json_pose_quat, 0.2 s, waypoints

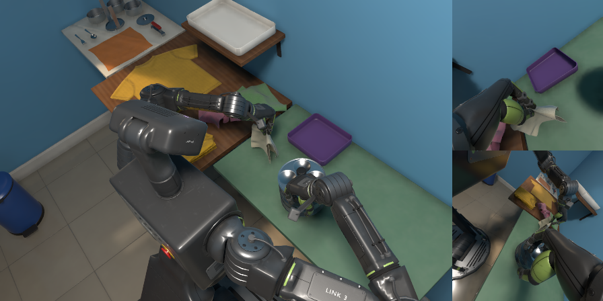R 280 -155 223, -1 -1 -100, 16 99 -1, 41, tips 15 19 124, 24 75 125, 6 74 126, -10 40 66, -21 39 60. L 476 164 136, -1 0 -100, -100 6 1, 0, tips 13 -37 125, 24 -46 124, 7 -50 125, -10 -43 56, -22 -42 51. Base. Camera -121 -529 1182, 33 55 -77, 72 -67 -18
{"right": {"position": [0.280, -0.155, 0.223], "rotation": [0.003, -0.080, -0.997, 0.006], "gripper": 0.041, "thumb": [0.015, 0.019, 0.124], "index": [0.024, 0.075, 0.125], "middle": [0.006, 0.074, 0.126], "ring": [-0.010, 0.040, 0.066], "little": [-0.021, 0.039, 0.060]}, "left": {"position": [0.476, 0.164, 0.136], "rotation": [0.002, 0.686, -0.728, -0.004], "gripper": 0.000, "thumb": [0.013, -0.037, 0.125], "index": [0.024, -0.046, 0.124], "middle": [0.007, -0.050, 0.125], "ring": [-0.010, -0.043, 0.056], "little": [-0.022, -0.042, 0.051]}, "base": [0.000, 0.000, 0.000]}

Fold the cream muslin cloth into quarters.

{"right": {"index": [0.023, 0.074, 0.125]}, "left": {"position": [0.493, 0.163, 0.137], "rotation": [0.001, 0.686, -0.727, -0.003], "thumb": [0.020, -0.078, 0.103], "index": [0.017, -0.030, 0.115], "middle": [0.004, -0.032, 0.114], "ring": [-0.011, -0.042, 0.056], "little": [-0.021, -0.041, 0.051]}}
